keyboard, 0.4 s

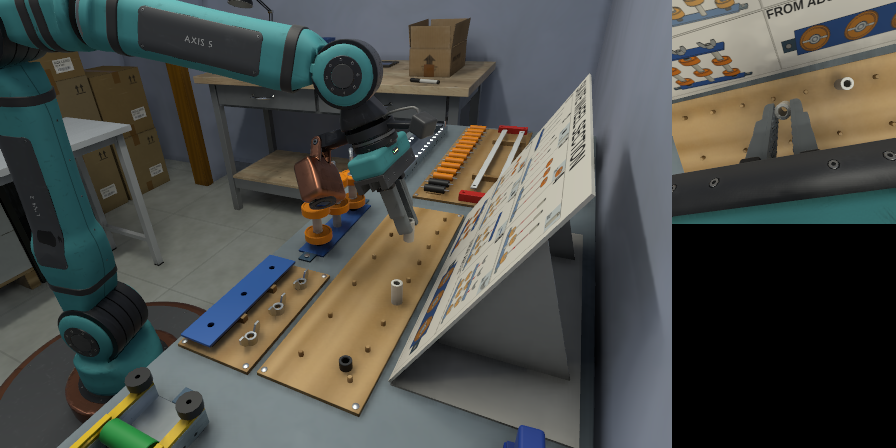R 83 313 547, 33 93 -18, -47 0 -88, 15. Camera 397, -3 49 87, 100 6 0

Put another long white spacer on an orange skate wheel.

> d3 r50 w75 x7
